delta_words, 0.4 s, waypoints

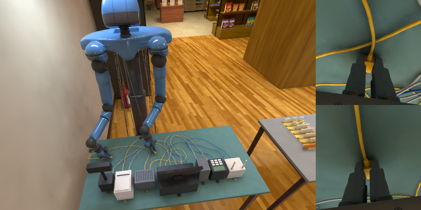R -459 1173 748, 37 93 4, -11 0 99, 11. L -89 1176 795, 27 93 -26, 68 0 73, 14. Base. Camera 1195, -3 64 77, 100 5 0

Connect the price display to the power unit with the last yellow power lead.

R left 10 up 45 near 5 cw 8 close 11 L left 5 up 25 away 5 close 14 B500499500
